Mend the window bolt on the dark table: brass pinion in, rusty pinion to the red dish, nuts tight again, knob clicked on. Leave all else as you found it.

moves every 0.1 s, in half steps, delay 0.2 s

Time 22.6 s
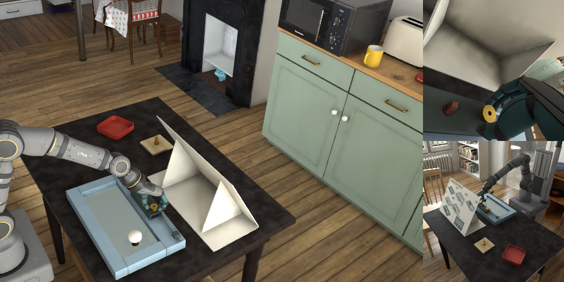C536 R476760508500600500600500508025t513520604i520557605m505558605e385677479

Rt500504500m500501500
Rt500501500i500498500m500498500
Rt500504499i500495499m500495498
Rt501507498i499493498m500493498
Rt501510497i499493498m500493497
R500500500500496500500
R500500500500476500500
R499500499500452500500
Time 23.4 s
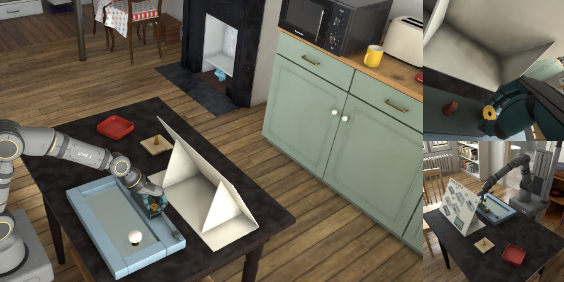C536 R476760508500600500600500508018t513524604i520554605m506555605e385678478

R500500497500436500500
R501500499500430500500
R501500499500428500500
R501498499500428500500
R501498499501428499500
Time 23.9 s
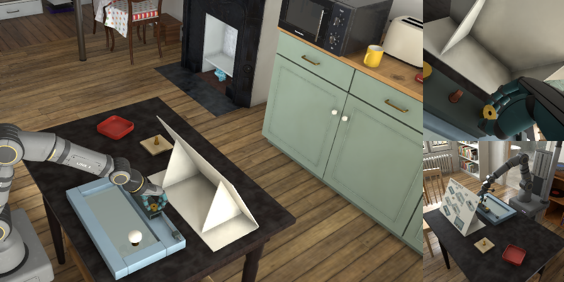C536 R476760508500600499588500547018t514524604i520554605m506555605e388678472

R500498500501428499500
R500500500501428501500
R500500500501428501500
R501500499500430500500
R501496499500434500500
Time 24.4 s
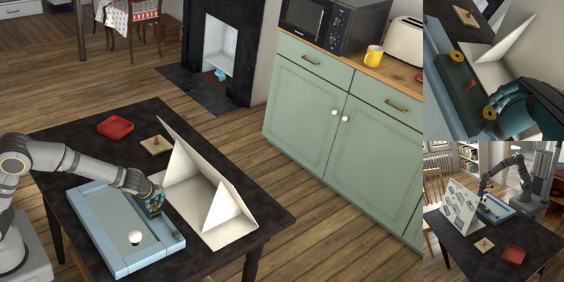C536 R476760508500600500549500587018t513524604i520554605m506555605e398681467

R501480499500454500500
R496462501500480500500
R473460515500510500500
R442470529500528500500
R413486545501542501500
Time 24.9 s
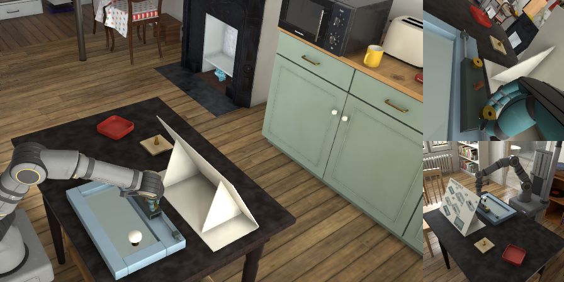C536 R476755508501600500514500599018t513523604i520554605m506555605e401683466

R396498550501550501500
R390506553500556503500t499509498m499495499
R389510551499556501500
R389508554500556500500
R389510554500554500500
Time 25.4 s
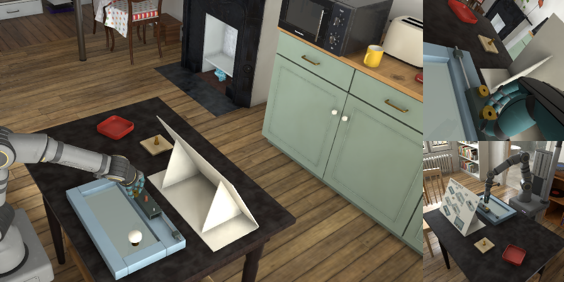C536 R455754519500600500549500587018t513523604i520554605m505555605e375674469

R392514554501554501500
R403528549501550501500
R435552533501534501500
R468574516500518500500
R491574505
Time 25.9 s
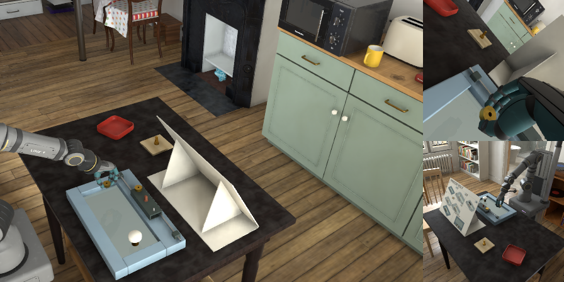C536 R431758531501600500580499560018t512523604i520554605m505555605e354676473

R499558501
R500534503501500501500
R501514501
hold
hold
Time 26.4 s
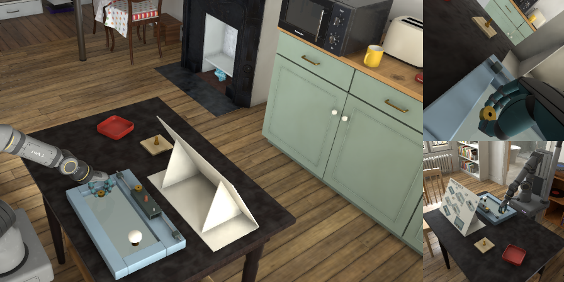C536 R428771532500600500583500556018t512523604i520553605m505555605e360675477

Rt501505499i500498500m500498499
Rt501500500i500499500m500499500
R501500499500498500500t500499500i500501500m500501500
R501498499t500498500i500502500m500502500
R501478499t500498500i500503500m500503500
R500452500t500497500i500503500m500503500
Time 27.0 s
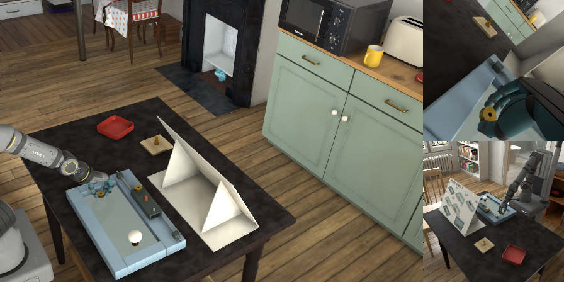C536 R428771532500600500582500557022t512521604i520555605m505556606e360675477

R500432500t500494500i500508500m500507500
R504426502500504500500
R526432498500514500500t501497500
R552444498500524500500
R581464496500536500500e525502542
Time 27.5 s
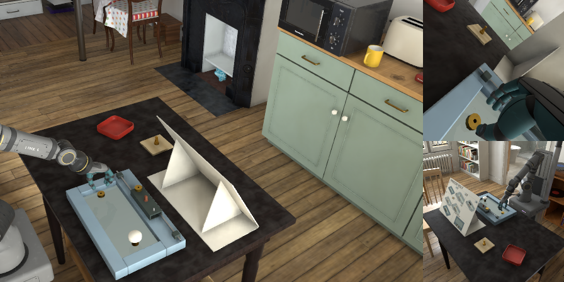C536 R429758532501600500584499555035t512515604i520563606m505563606e352676474

R598480497500544500500e549500553
R601490497500546500500e560502550
R595492496500544500500e556508554
R586492496501540499500e540518564
R578494499501536499500
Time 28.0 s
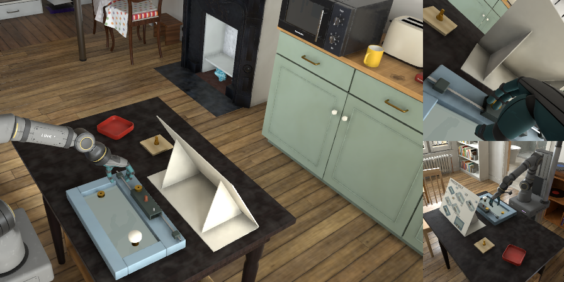C536 R449752531500600500597500525036t513515604i520563606m505564606e363676484

R558500498501526499500
R533502500
hold
R503500500500500500500
R501500499
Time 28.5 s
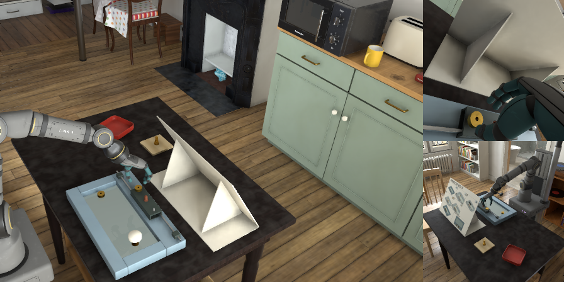C536 R461751531500600500600500507036t513515604i520564606m505564606e367680494

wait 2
R519512518
R534526534
R537544537
R525550524
R506538497
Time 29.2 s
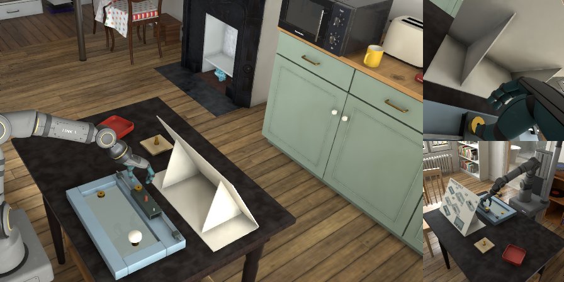C536 R465754535500600500600500507036t513515604i520564606m505564606e371684500

R492518477
R488502467
R490498468
R500500467t495498500
R508500468t492499500
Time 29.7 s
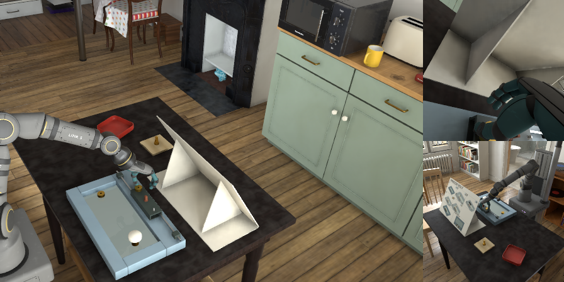C536 R465760533500600500600500508034t518516604i520564606m505564606e371684500

R519500474t491502500
R528498483t491506500
R530498497t494508499
R528498507t498509499
R521498516t501508499
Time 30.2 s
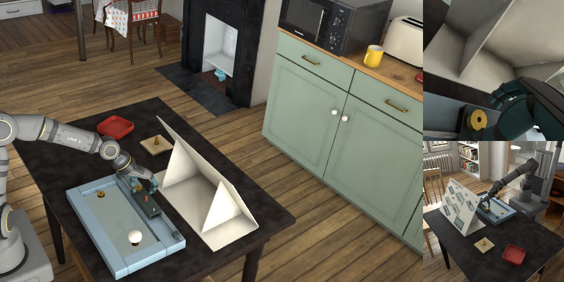C536 R467760528500600500600500507041t509510605i520564606m505564606e374683499

R512500522t503505500
R502500526t505503500
R493500525t506500501
R484500521t507497501
R475500515t507494501
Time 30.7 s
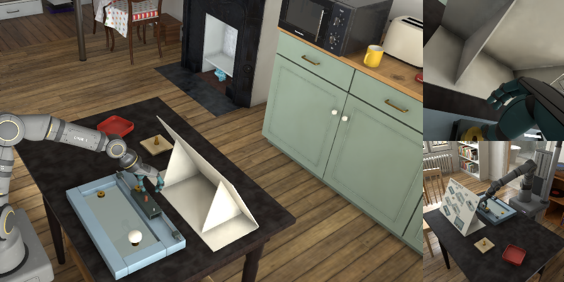C536 R471760532500600500600500508029t507521603i520564606m505564606e376685502

R473502503t506491501
R472502493t504488502
R479502481t500486502
R485502473t496487501
R497502470t495490500
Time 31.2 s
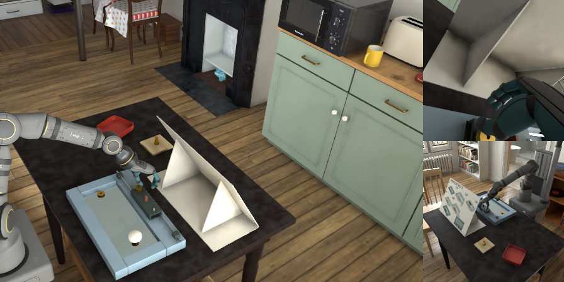C536 R466760534500600500600500508030t519521604i520564606m505564606e372684501

R508500471t492494500
R518500475t492498500
R526498484t493503500
R527498497t496505500
R525500507t498507500
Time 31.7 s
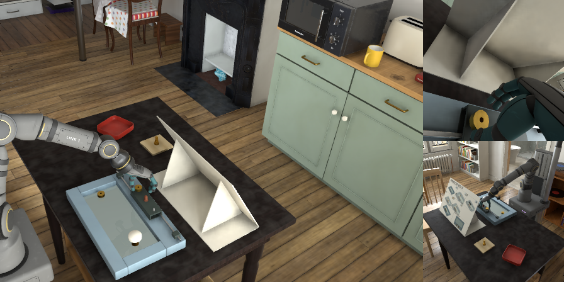C536 R466760528500600500600500507045t512506605i520564606m505564606e373683499

R521500516t501508500
R513500523t503509500
R503500527t506509500
R493500528t508507500e497504508
R481500523t510502500
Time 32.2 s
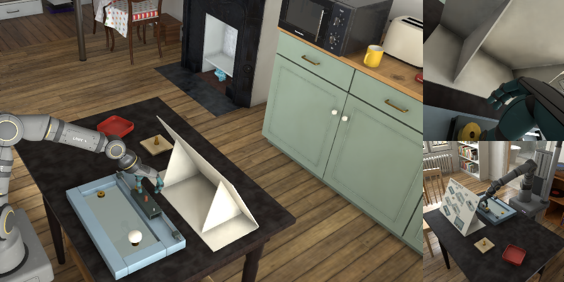C536 R471760530500600500600500508037t505514604i520564606m505564606e376685502

R474502516t510498501
R472502505t508493501
R473502492t505490502
R478502482t501488502
R487502474t497488502
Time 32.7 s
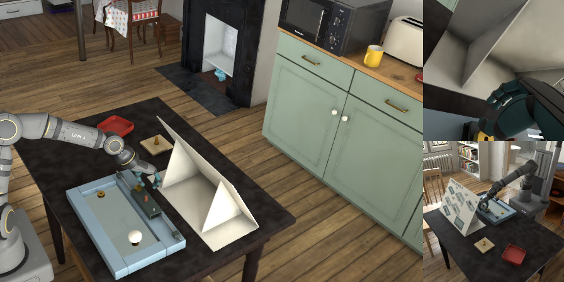C536 R467760534500600500600500508027t518524603i520564606m505564606e373684501

R497500470t494490501
R508502471t493493500
R518500475t492498500
R525500483t491502499
R527500494t492507499
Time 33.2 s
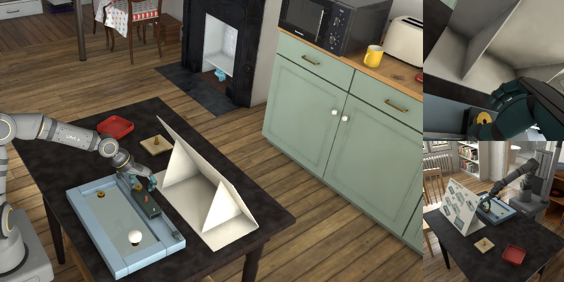C536 R465760529500600500600500507044t518507605i520564606m505564606e372682498

R527500505t494510499
R522498518t498511500
R513498523t502511500
R503500527t505510500
R493500528t508507500
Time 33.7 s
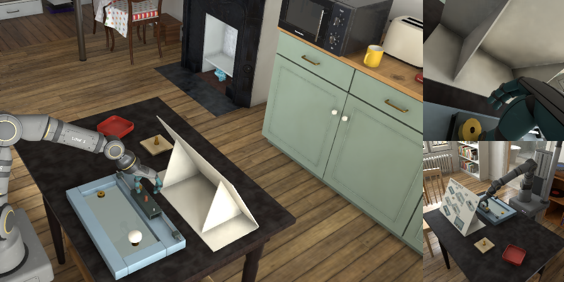C536 R470760529500600500600500508040t505511604i520564606m505564606e376684501

R482502522t509503500
R475502515t509498501
R473502503t507494502
R472502493t505490502
R478502482t502488502
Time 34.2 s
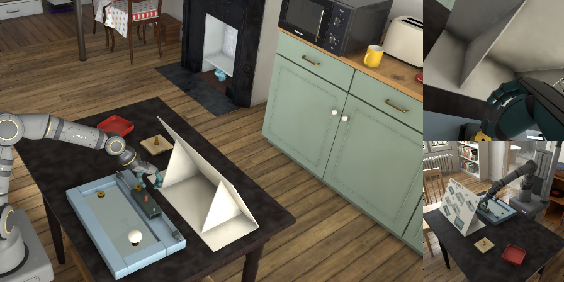C536 R468759534500600500600500508025t514526603i520564606m505564606e373685502

R483502475t498486502
R480502478t494487501
R475502485t492490501
R479502492t491495500
Rt496502500
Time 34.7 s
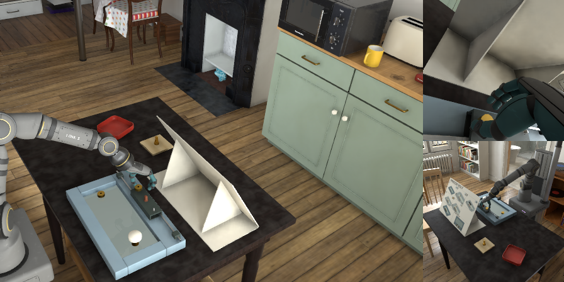C536 R463760531500600500600500507039t518512605i520564606m505564606e369683499

Rt498505500
R500500500t500505500
hold
R503500503
R508498517
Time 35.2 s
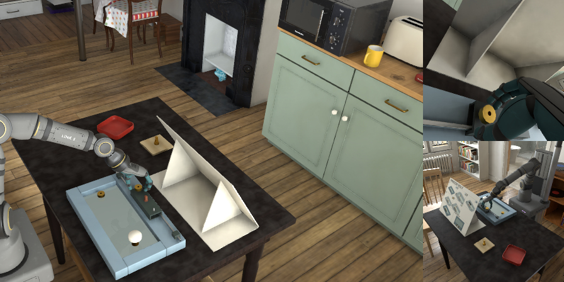C536 R461760531500600500600500507037t512514605i520564606m505564606e368682498

R516498532
R527498535
R540500528e533516521
R548500510
R544500495
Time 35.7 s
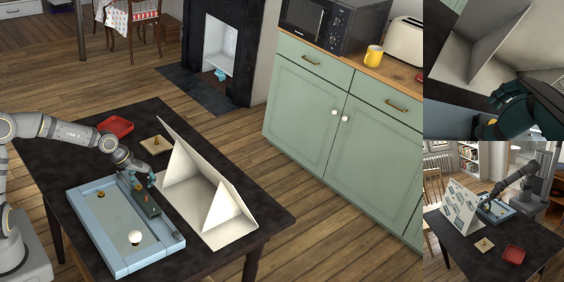C536 R465760536500600500600500507037t512514605i520564606m505564606e372685503

R516498485
R485498484
R469498485
R468500483
R478500477
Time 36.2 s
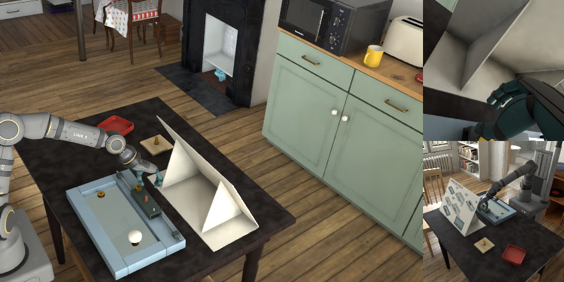C536 R468759535501600500600499508031t516520604i520564606m505564606e374685502

R487500471t494494500
R498502469t493495500
R507502469t490497499
R519500474t490501499
R526498484t492505499
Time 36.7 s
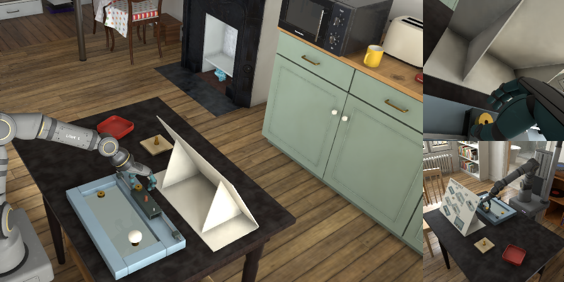C536 R464760530500600500600500507042t515509605i520564606m505564606e371682498

R528498495t496507499
R525500507t500506500
R521500516t502505500
R512500522t503503500
R502500526t505502500
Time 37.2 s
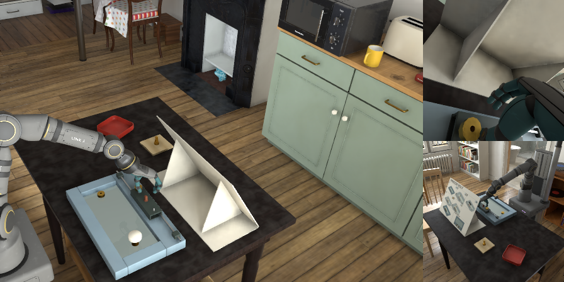C536 R470759529500600500600500507036t507515604i520564606m505564606e375684500

R492500527t507499501
R482502522t508497501
R475502515t508494502
R472502505t507491502
R472502493t504488502
